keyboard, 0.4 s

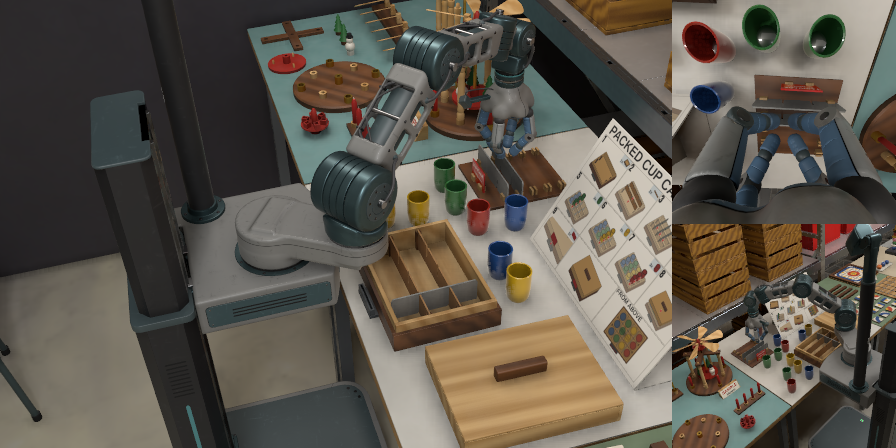R 291 1023 1503, 0 100 0, 47 0 88, 23, tips 0 -21 157, 21 0 157, 0 21 157, -21 0 157. Base. Camera 1142, -5 63 78, 100 7 0

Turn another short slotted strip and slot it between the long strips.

> d12 f31 w25 e2
